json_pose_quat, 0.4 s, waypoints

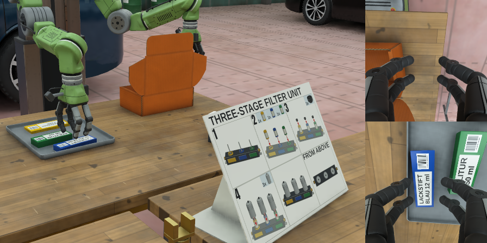R 609 -230 58, -1 0 -100, -99 -16 1, 49, tips 19 -32 147, 18 33 146, -18 32 147, -18 -32 147. L 332 421 137, 2 0 -100, 0 100 0, 40, tips 19 28 147, 18 -28 147, -18 -28 146, -18 29 146. Base. Camera 1954 -830 602, -75 57 -33, 59 80 3
{"right": {"position": [0.609, -0.230, 0.058], "rotation": [0.001, 0.760, -0.650, -0.003], "gripper": 0.049, "thumb": [0.019, -0.032, 0.147], "index": [0.018, 0.033, 0.146], "middle": [-0.018, 0.032, 0.147], "ring": [-0.018, -0.032, 0.147]}, "left": {"position": [0.332, 0.421, 0.137], "rotation": [0.008, 0.000, 1.000, 0.000], "gripper": 0.040, "thumb": [0.019, 0.028, 0.147], "index": [0.018, -0.028, 0.147], "middle": [-0.018, -0.028, 0.146], "ring": [-0.018, 0.029, 0.146]}, "base": [0.000, 0.000, 0.000]}

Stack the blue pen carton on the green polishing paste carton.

{"right": {"position": [0.609, -0.230, 0.034], "rotation": [0.001, 0.759, -0.651, -0.002], "thumb": [0.019, -0.033, 0.147]}, "left": {"position": [0.332, 0.420, 0.137]}}
